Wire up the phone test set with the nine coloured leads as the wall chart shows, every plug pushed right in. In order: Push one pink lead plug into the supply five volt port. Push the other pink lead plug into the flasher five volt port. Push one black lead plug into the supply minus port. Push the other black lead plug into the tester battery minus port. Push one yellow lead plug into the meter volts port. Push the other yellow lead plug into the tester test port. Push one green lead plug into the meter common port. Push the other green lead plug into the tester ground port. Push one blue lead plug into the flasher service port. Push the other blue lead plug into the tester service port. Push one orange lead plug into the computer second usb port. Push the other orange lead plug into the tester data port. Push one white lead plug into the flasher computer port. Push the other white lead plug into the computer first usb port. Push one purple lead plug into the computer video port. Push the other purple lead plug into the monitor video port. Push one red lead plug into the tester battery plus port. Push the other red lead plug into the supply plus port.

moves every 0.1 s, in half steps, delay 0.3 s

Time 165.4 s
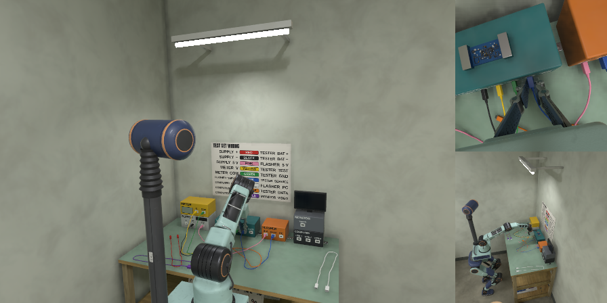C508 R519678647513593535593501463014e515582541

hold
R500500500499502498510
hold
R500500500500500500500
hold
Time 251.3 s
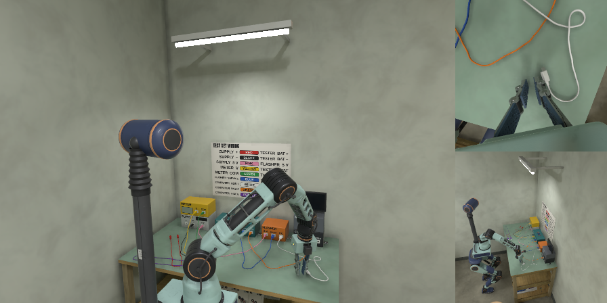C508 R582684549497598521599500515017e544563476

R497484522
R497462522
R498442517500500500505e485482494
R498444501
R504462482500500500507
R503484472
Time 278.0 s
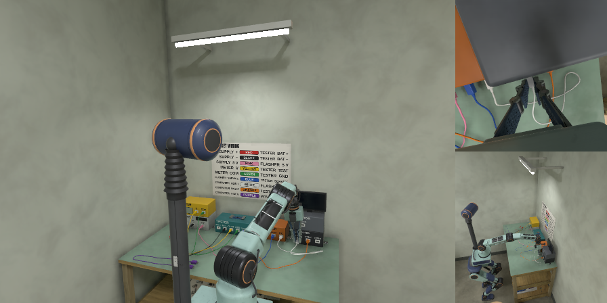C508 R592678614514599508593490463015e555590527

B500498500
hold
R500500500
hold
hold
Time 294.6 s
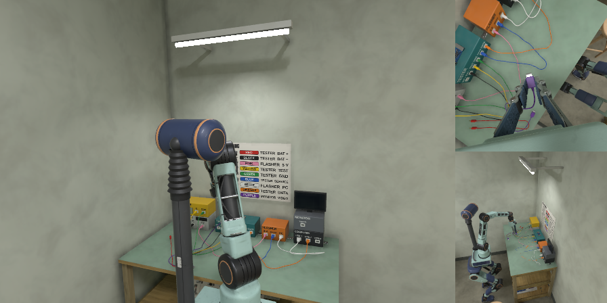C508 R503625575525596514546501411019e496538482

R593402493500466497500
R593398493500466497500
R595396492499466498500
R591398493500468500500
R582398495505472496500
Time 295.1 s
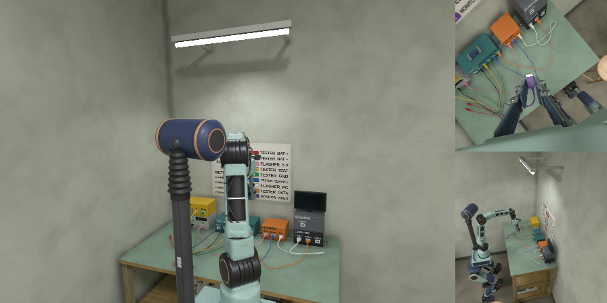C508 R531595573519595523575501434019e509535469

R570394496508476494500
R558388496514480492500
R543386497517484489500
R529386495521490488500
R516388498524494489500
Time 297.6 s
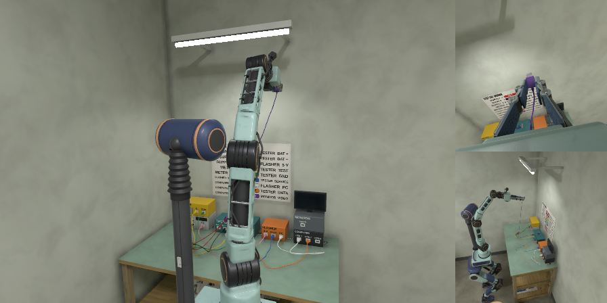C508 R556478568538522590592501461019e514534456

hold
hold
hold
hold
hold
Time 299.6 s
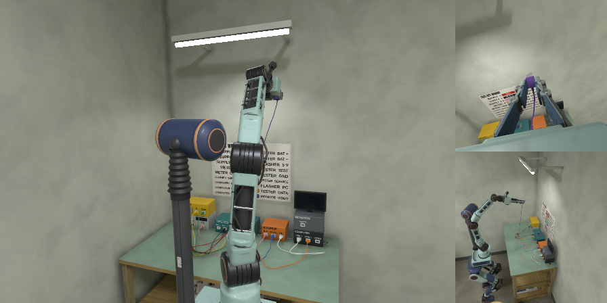C508 R556489568539521590592501460019e516535445

R498454501
R498530501
R503582498
R501560494
R499486498
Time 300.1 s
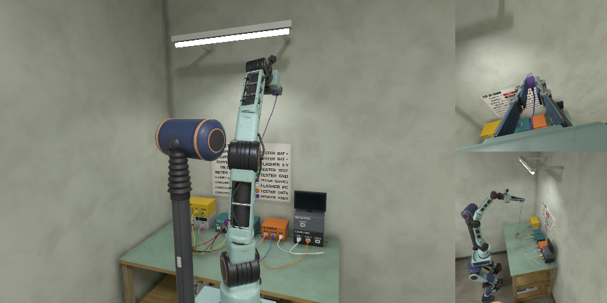C508 R555483568538523590592501461019e515534452

R500422500
R500414503
R497448502
hold
hold
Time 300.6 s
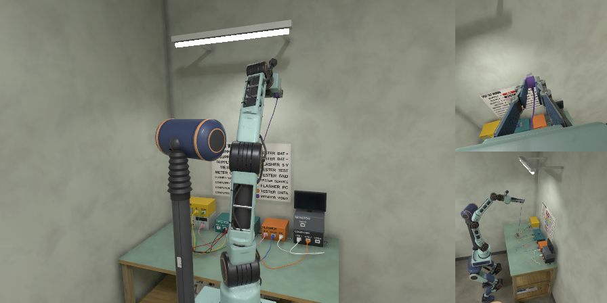C508 R556482567538523590592501461019e515535448

hold
hold
hold
hold
hold
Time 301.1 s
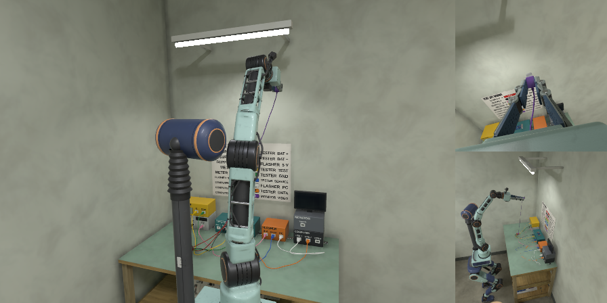C508 R556478568538522590592501461019e514534456

hold
hold
hold
hold
hold
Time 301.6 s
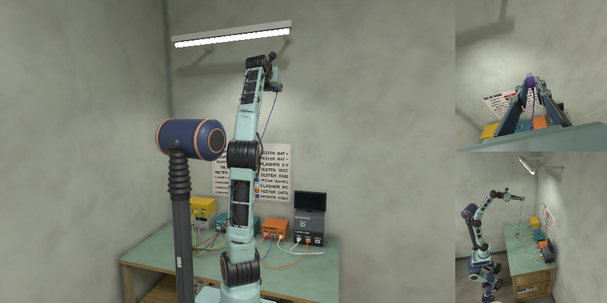C508 R556478568538522590592501461019e514534456

hold
hold
hold
hold
hold
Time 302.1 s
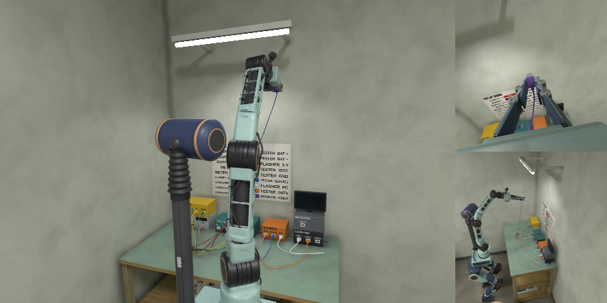C508 R556478568538522590592501461019e514534456

R503542500
R503586500
R498602497
R495602496e514516421
R496590501
R499516498
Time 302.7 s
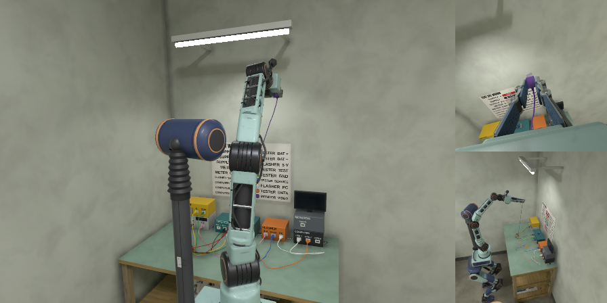C508 R556487568539521590592501460019e516535445

R500438500
R501402502
R502400503500500500500
R502410499
R500480500
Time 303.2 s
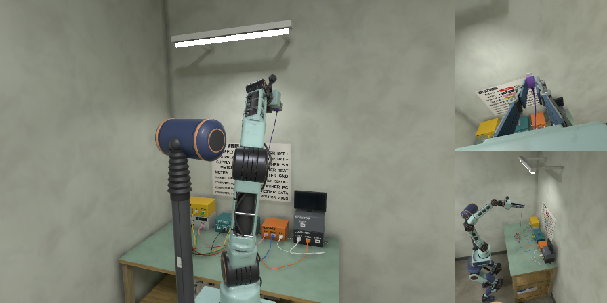C508 R556494567538523590592501461019e517535442

R501558502
R502594496
R498602494e516518414
R496590498
R497518500
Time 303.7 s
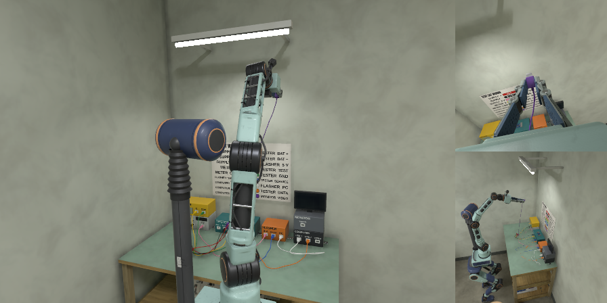C508 R556489568538522590592501460019e517536441

R500440500
R501402502
R502398503
R500404500
R499438498
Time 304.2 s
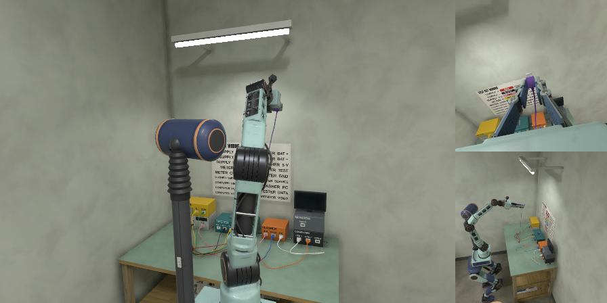C508 R556494567538523590592501461019e517536442

R500476500
hold
hold
hold
hold
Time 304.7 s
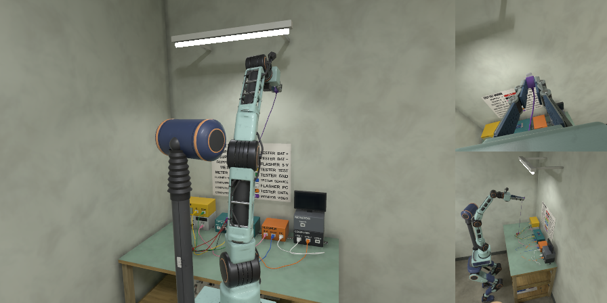C508 R555478568538523590592501461019e514534456

hold
hold
hold
hold
hold
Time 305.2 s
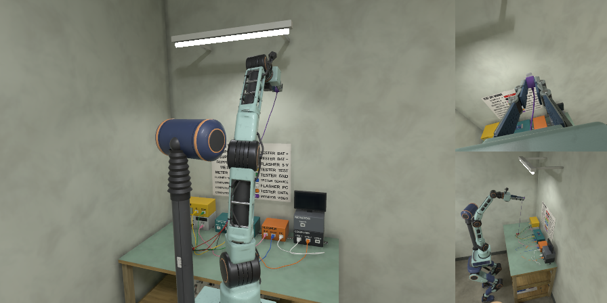C508 R556478567538522590592501461019e514534456

hold
hold
hold
hold
hold
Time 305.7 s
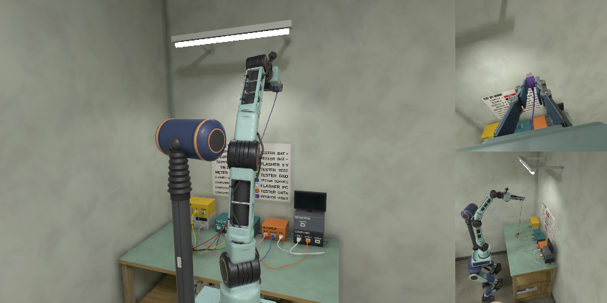C508 R556478567538522590592501461019e514534456

hold
hold
hold
hold
hold
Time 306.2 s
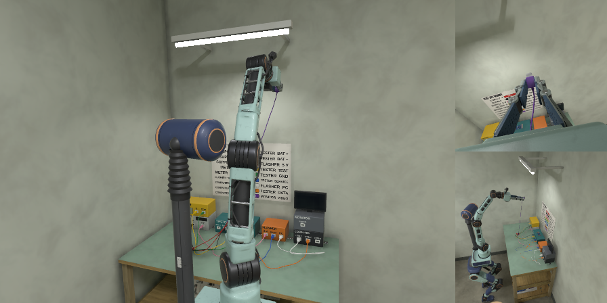C508 R556478567538522590592501461019e514534456

Re514500495
hold
Re515502496
R500502500
Re517502499
Re523502500
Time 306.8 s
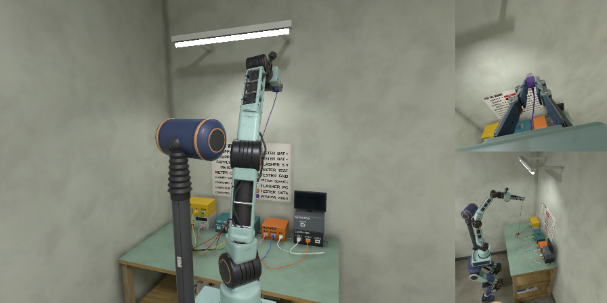C508 R556478567538522590592501461019e516534455

hold
R501500502e520502500
Re525504503
Re525504503
R500500500e524504504
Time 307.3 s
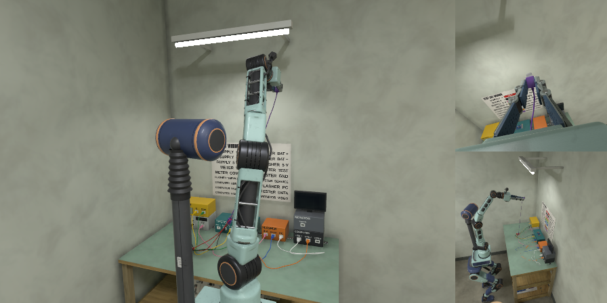C508 R556478567538522590592501461019e520535455

Re525504506
R498500501e525506506
R498500501499498498500e525506509
R498504501497498500500e522506508
R494522502492498503500e513504507
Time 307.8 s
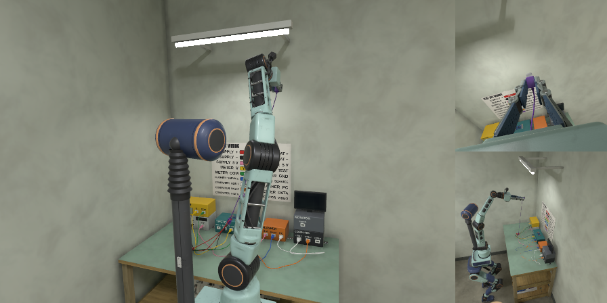C508 R556478567538522590592501461019e528536456

R486544505485498507500e505502506
R475574510475494510500e500500510
R459590516472490509500e505502506
R434580526484484505500e521506484
R407556534503478500500e535510467
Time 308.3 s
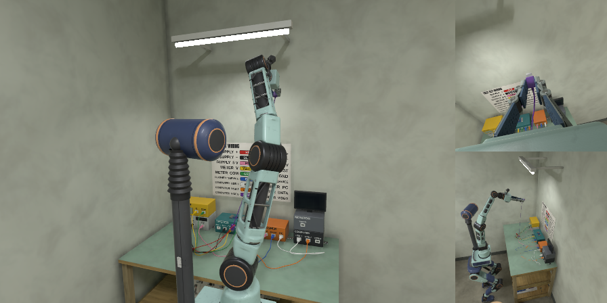C508 R554485568536530588593501462019e532537458

R391530536519474495500e542514460
R385510538531472494500e540516464
R383504538535472496500e532514470
R384504540536472497500e520510480
R384504543537470499500e506504485
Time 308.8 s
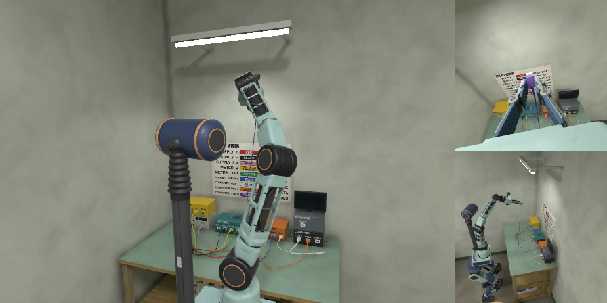C508 R529500578518528594598500482019e540539451

R384502543537470499500e487496490
R393502538534474501500e465488491
R408502531530478502500e449484494
R433504524522482503500
R455504517514486502500
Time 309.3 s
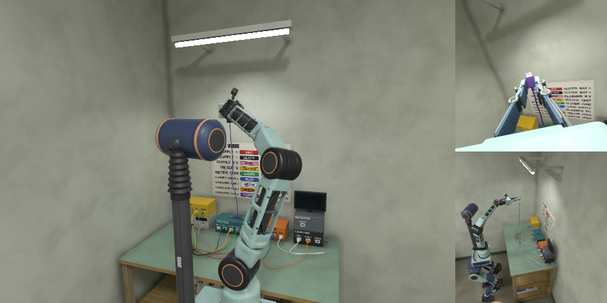C508 R498501589494495600600500506019e537539447

R479504509
hold
hold
hold
hold
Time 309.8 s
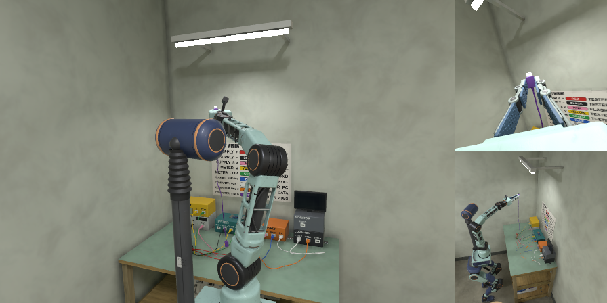C508 R487502594485484597599500516019e530537447

hold
hold
hold
hold
hold
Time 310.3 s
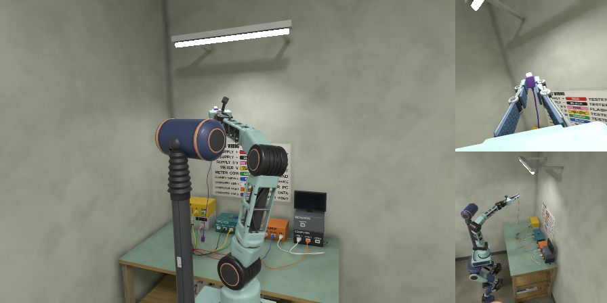C508 R487502594485484597599500516019e530537447

hold
hold
hold
hold
hold
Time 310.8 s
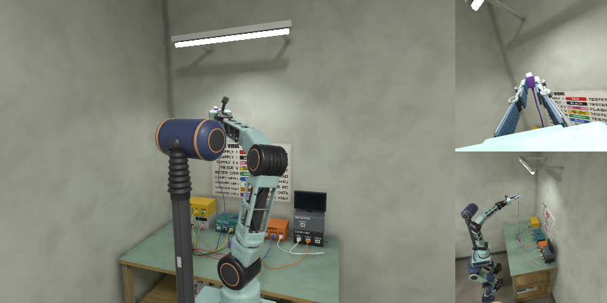C508 R487502594485484597599500516019e530537447

hold
hold
hold
hold
hold
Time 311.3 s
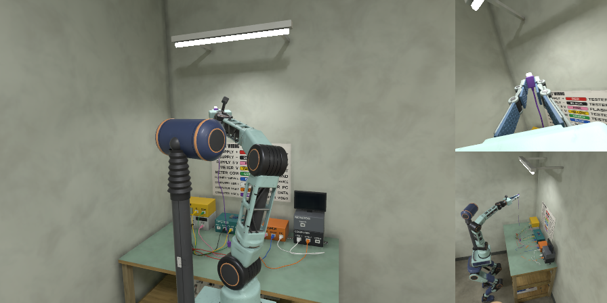C508 R487502594485484597599500516019e530537447

hold
hold
R516484495494504499500e504502499
R531470488490508500500
R548458480486510498500
